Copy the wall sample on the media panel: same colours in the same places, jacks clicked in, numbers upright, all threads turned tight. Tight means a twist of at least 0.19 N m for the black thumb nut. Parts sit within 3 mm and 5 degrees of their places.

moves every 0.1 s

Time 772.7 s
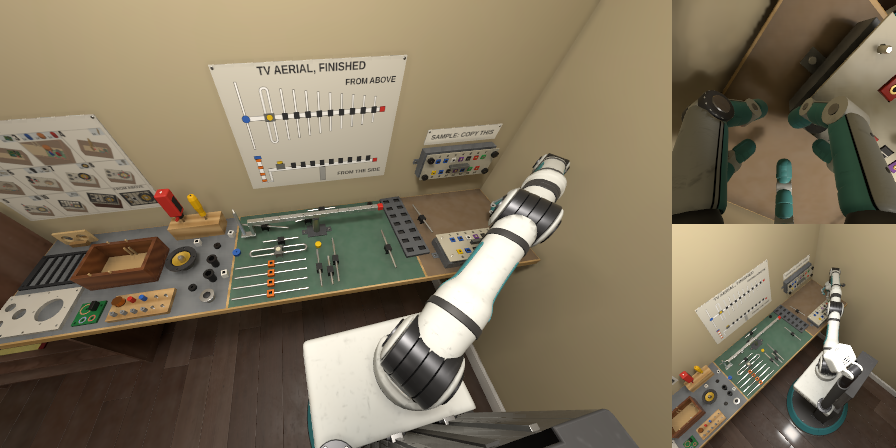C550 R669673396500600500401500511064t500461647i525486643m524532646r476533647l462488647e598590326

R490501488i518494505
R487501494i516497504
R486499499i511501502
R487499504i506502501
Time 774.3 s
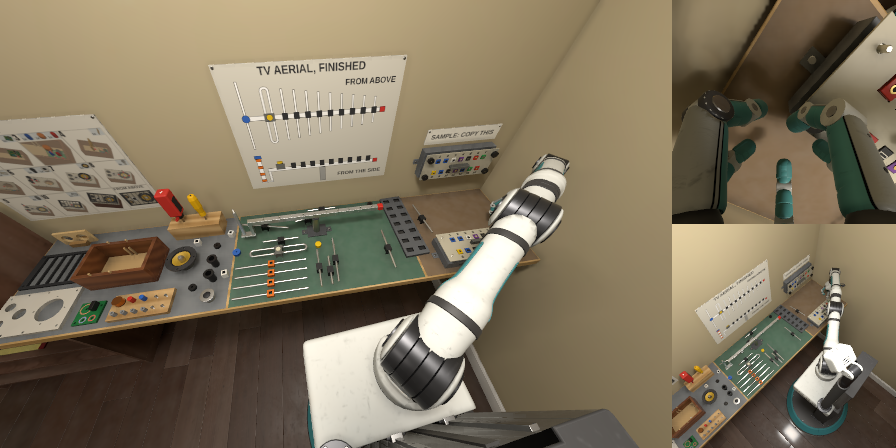C550 R669673396500600500401500511064t500461647i520488641m524532646r476533647l462488647e598590326

R491500488i515495506
R493500488i519496507
R496500488i524499507
R498501491i525503507
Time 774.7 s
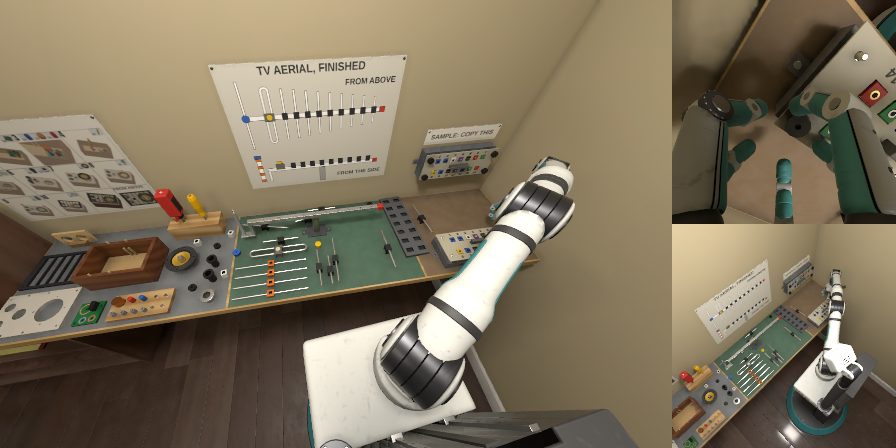C550 R667673392500600500401500511064t500461647i536481647m524532646r476533647l462488647e596584324

Ri517506503
Ri502504500
Ri498505499
Ri495505498
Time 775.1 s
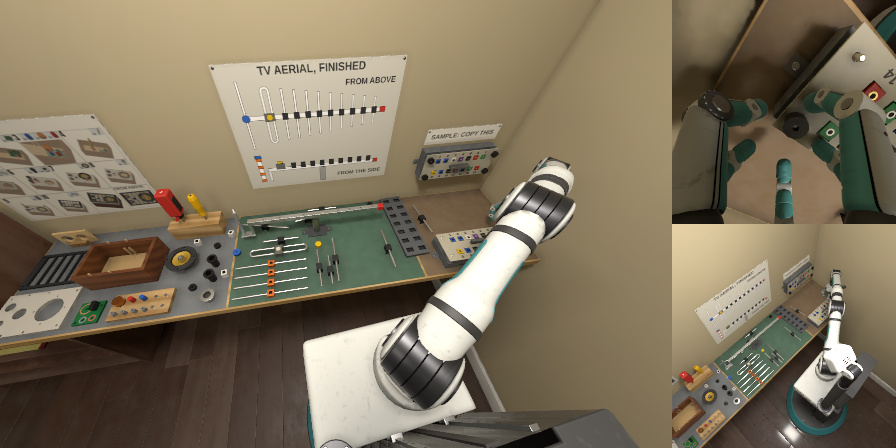C550 R667673392500600500401500511064t500461647i542487648m524532646r476533647l462488647e596583323

Ri496503499
R499498498i497501499
Ri498499500
hold
hold
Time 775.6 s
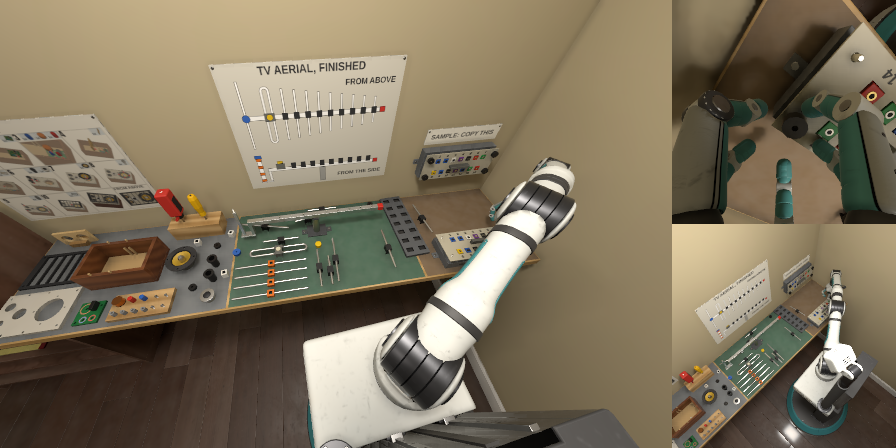C550 R667673392500600500401500511064t500461647i539488647m524532646r476533647l462488647e596583323

R492499502
R486499506
R487499510
R491500512
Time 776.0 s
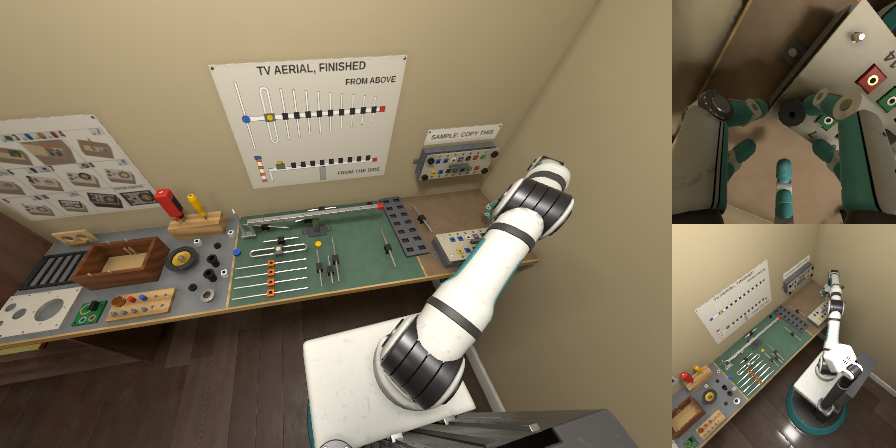C550 R663673395500600500401500511064t500461647i542486647m524532646r476533647l462488647e595582324

R496500515i495502499
R500499516
R505499514i489499498
R509499511i489499498
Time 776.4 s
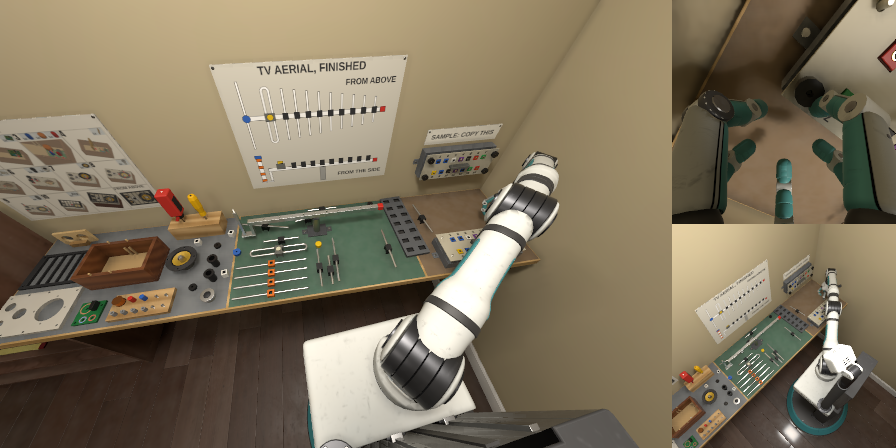C550 R663673400500600500401500511064t500461647i544492647m524532646r476533647l462488647e595589328

R512499504i491497498
R513500496i495495499
R512500489i499493500
R509500485i502492502
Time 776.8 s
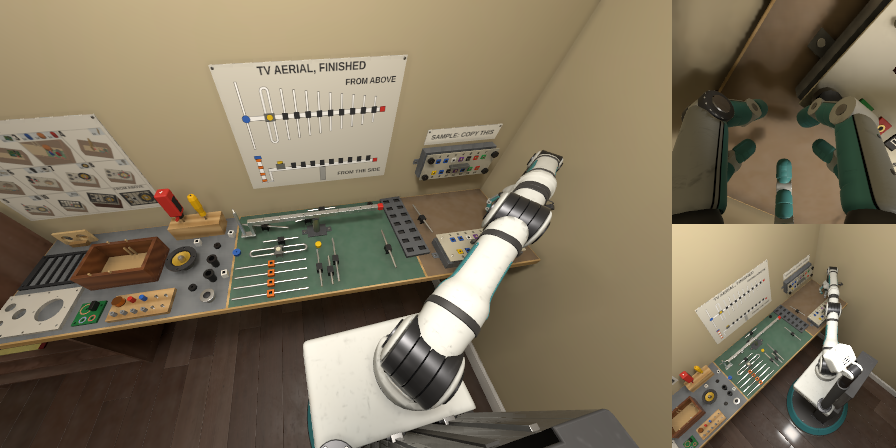C550 R668673401500600500401500511064t500461647i530491643m524532646r476533647l462488647e598595328

R504500483i506493503
R499500484i509496504
R493499487i509497503
R489498491i507498502
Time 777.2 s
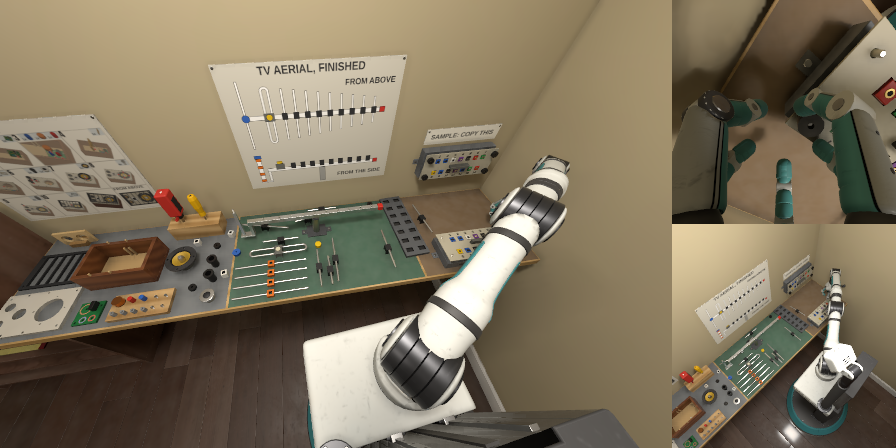C550 R668673395500600500401500511064t500461647i535481647m524532646r476533647l462488647e597587325

R487499495i505500501
R487499500i503502500
R488500505i501505500
R491500510i499507499
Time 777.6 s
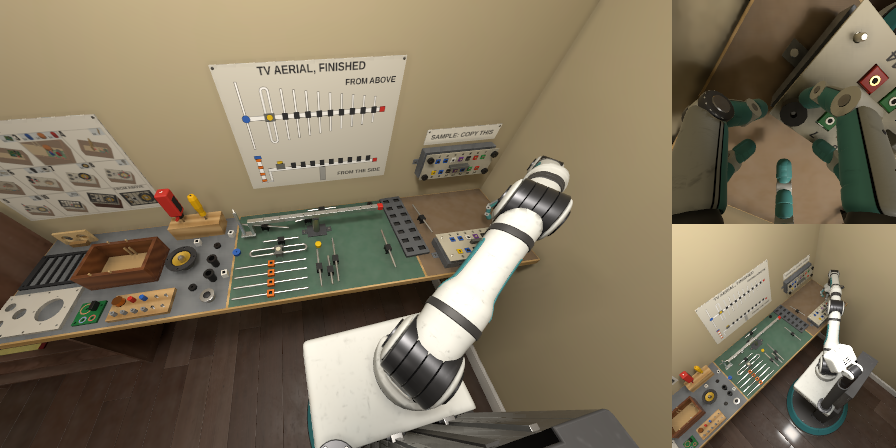C550 R663673395500600500401500511064t500461647i543479648m524532646r476533647l462488647e595582325

R495500514i495508499
R499500517i491510498
R504500516i486510498
R509500513i481506497
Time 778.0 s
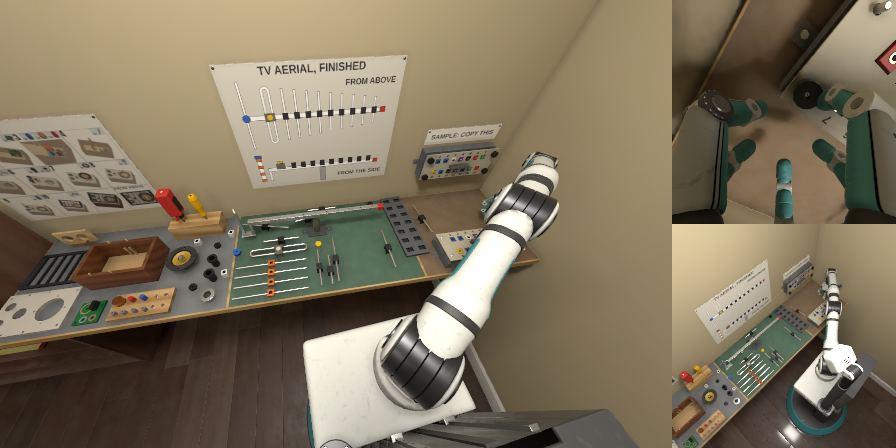C550 R663673401500600500401500511064t500461647i549492647m524532646r476533647l462488647e595589328

R512499505i483504497
R513499497i487499497
R512499489i494498499
R509499485i499495501
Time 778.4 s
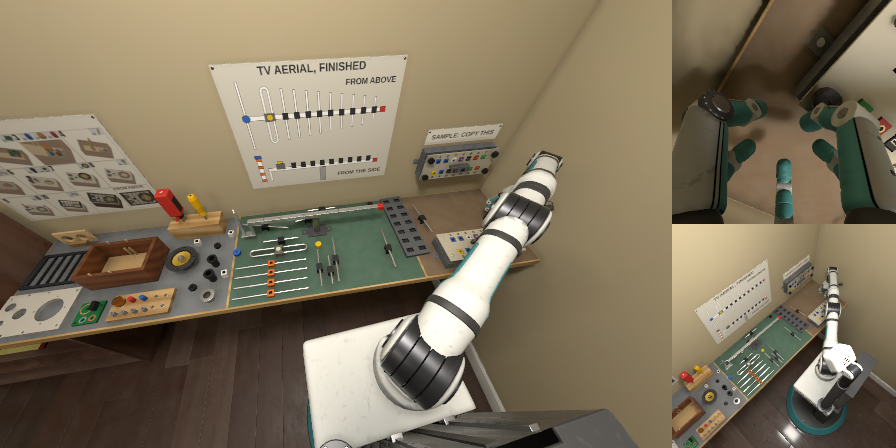C550 R668673400500600500401500511064t500461647i528498642m524532646r476533647l462488647e598595328

R505500483i505492503
R500501484i510490505
R495501486i515489506
R491501487t500502500i511496507m499499500r501498500l502500500
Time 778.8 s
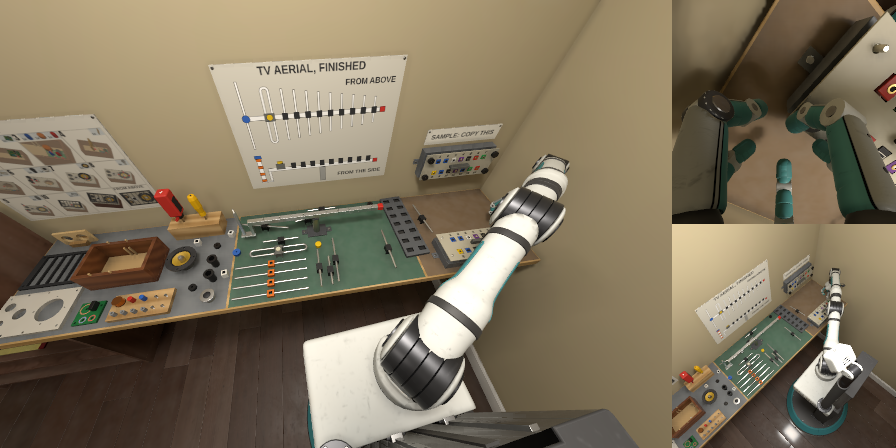C550 R668673396500600501401500511064t500461647i519488640m524532646r476533647l462488647e597588325

R493501486t500505500i509503507m497496500r503496500l505501500
R497501486t500508500i506509506m495493500r505493500l508503500
R498502487t500510500i504511506m494492500r506491500l510503500
R498504489t500511500i502512505m493491500r507490500l511504500
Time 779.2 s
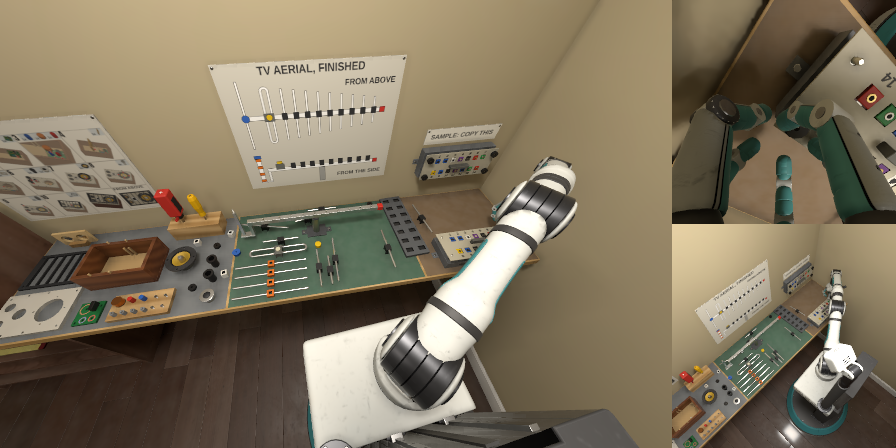C550 R668672392501600501401501510049t500468647i512483641m519527646r480527647l469490647e596582323

R498504490t500511500i508510506m493491500r507490500l511504500
R498505490t500511500i508510506m493490500r507490500l512504500
R498505491t500502499i510509505m499498499r502498499l502501499
R497505492t500504498i507510504m499496498r502497498l503501498
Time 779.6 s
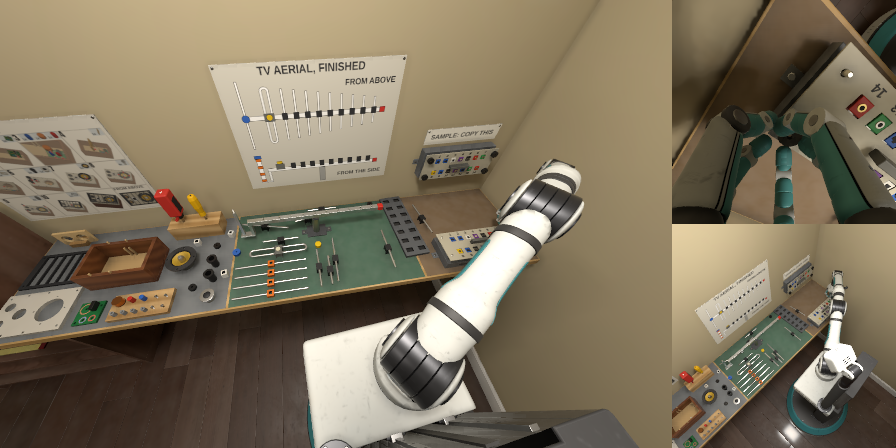C550 R668672389501600501401501511030t500476648i507486641m513520648r487517647l480493647e596580321

Rr501499498l501500498
Rt500507497i499510500m496493497r505494496l507502497
Rt500511495i489511493m491488493r510488492l514504493
R498500499500504500500t500514493i481512488m488484490r513484489l518506490
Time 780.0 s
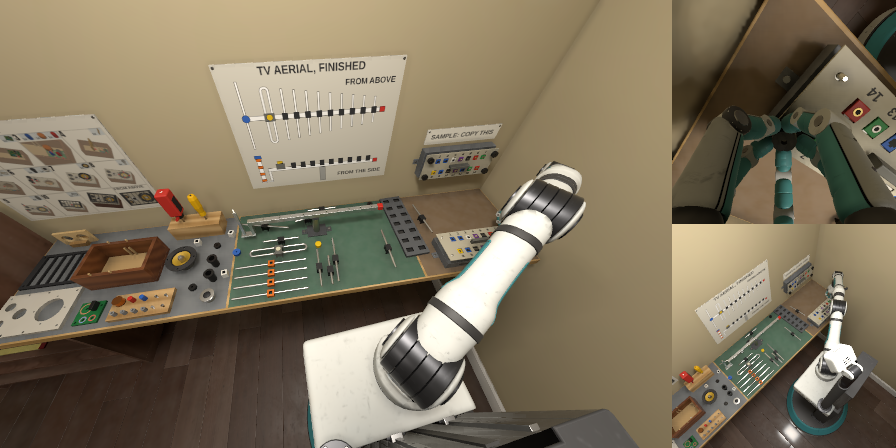C550 R668674388500600500401500511022t500482645i514490645m512515645r488516645l483494645e596580321

R498499499500522500500t500511494m489486490
R498499499500541500500
R498499499500551500500
R498500500500553500500
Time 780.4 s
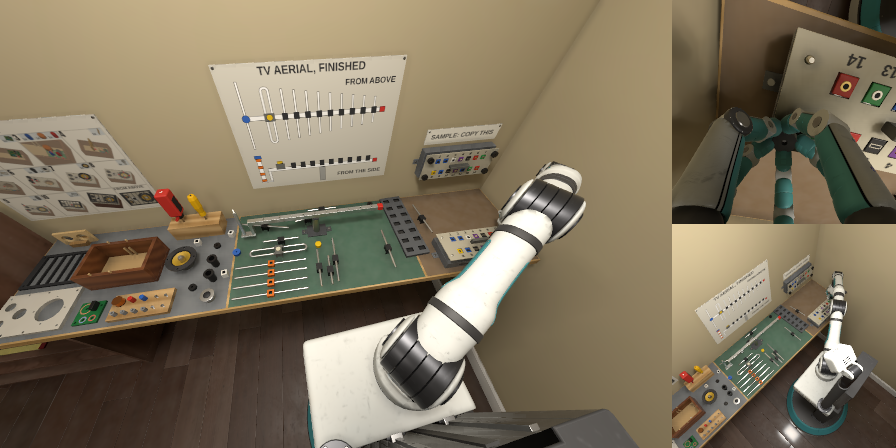C550 R668674387500600500418500558020t500484644i513490645m511515645r488515645l484494644e596580321

R499500500500553500500l515507491
R499500500500553500500
R499500500500553500500
R499500500501553500500
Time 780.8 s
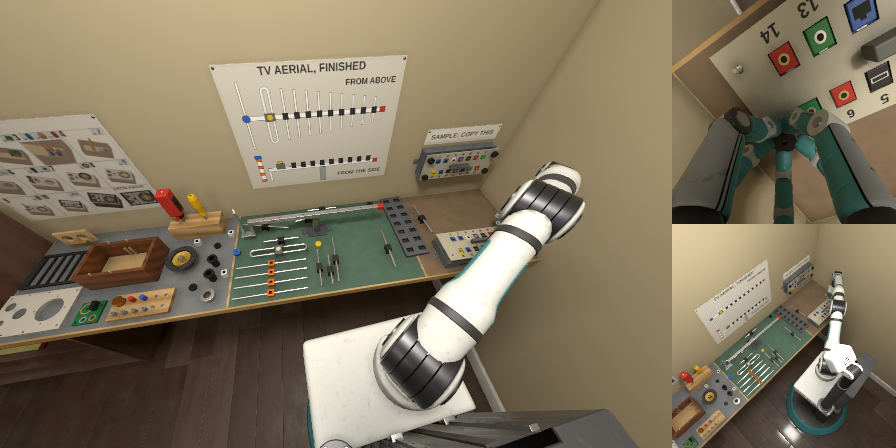C550 R668674387500600499483501599020t500484644i513490645m512515645r489515645l484494644e597580321

R500500500501553500500
R500500500500553500500
R500500500500553500500
R500500500500553499500
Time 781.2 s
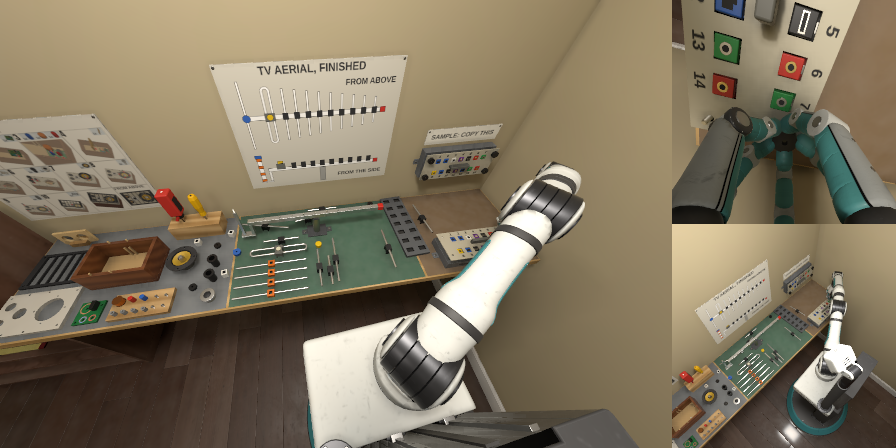C550 R668674387500600500558500582020t500484644i513490645m512514645r489516645l484495644e597580321

R501500500500553499500t500509495i483514488m487488490r511483489
R501500500500553500500
R501500499500553500500r509482489l516503491
R501500498500539500500
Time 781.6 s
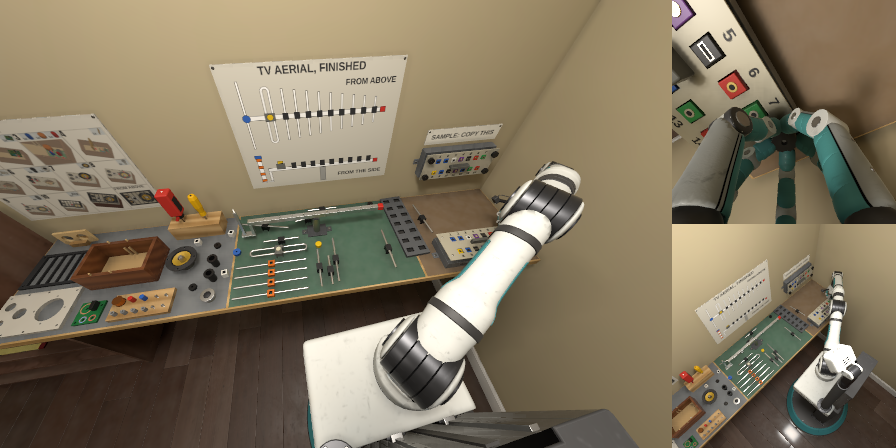C550 R668674388500600500598500517020t500484644i512489645m513513644r492517645l483498644e597581321

R501500498500518500500i484516488m485491491r505480490l517500491
hold
Ri484517488m484491491r504480490l517498491
R500500498500501499500
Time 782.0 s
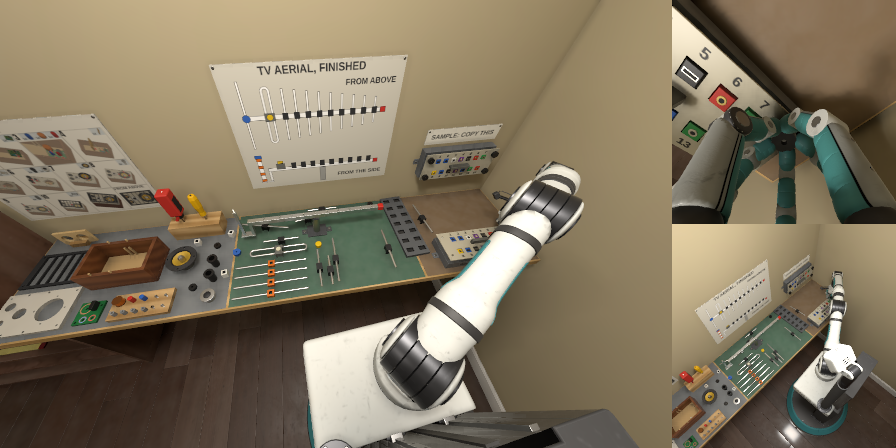C550 R668674388499600500600501502020t500483644i512489645m513513644r492517645l483497644e597581321

R500500498500512499500m484491491r503479489l518498491
R500500498500528500500
R501500498500538500500
R500500497500541500500i484518487m486491491r503479489l518498490
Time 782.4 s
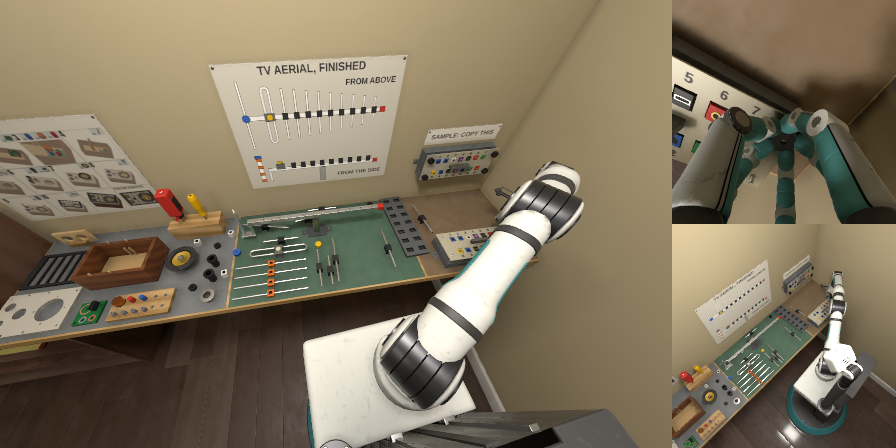C550 R668674388500600500597500476019t500483644i512489645m511514644r491516645l483496645e597581321

R500500497500531500500
R500500497500515500500
hold
Ri484519487r502478489l519497490
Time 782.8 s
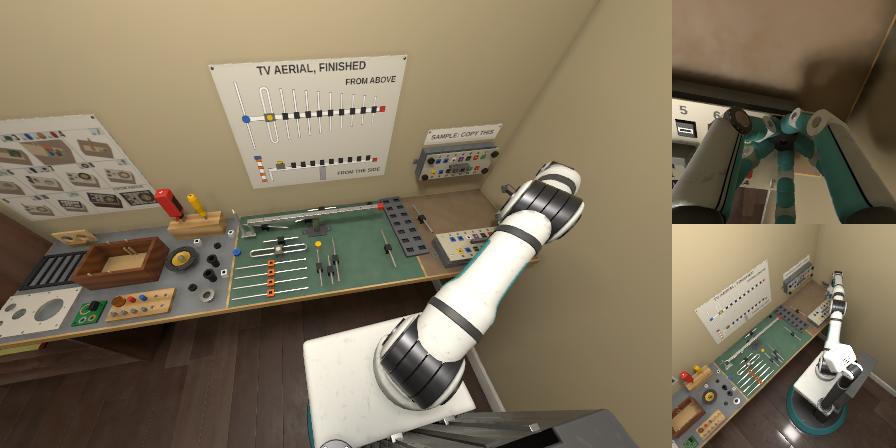C550 R668674388500600500583500444019t500483645i512490645m511514644r491516645l483496644e597581321

hold
R500500497500512500500
R499500497500528500500
R499500497500538500500m487492492r501478489
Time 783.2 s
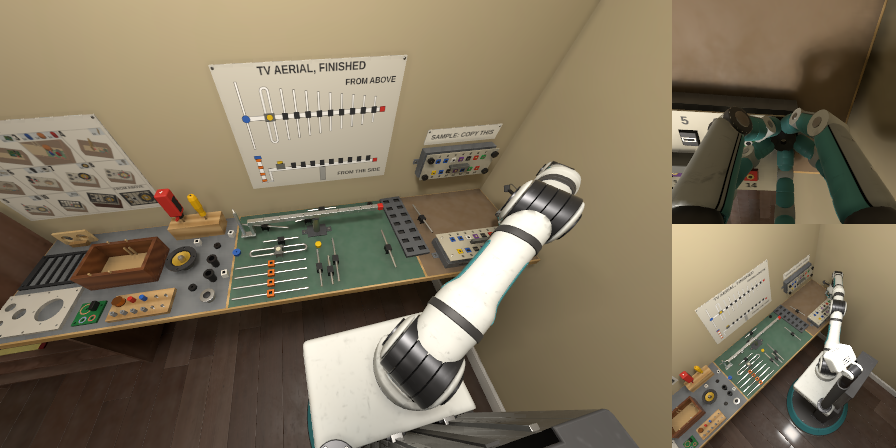C550 R668674388500600500571500430019t500483645i513490646m510514644r490516645l483495645e597581321

R499500497500541500500
R499500498500532500500
R499500498500516500500
hold
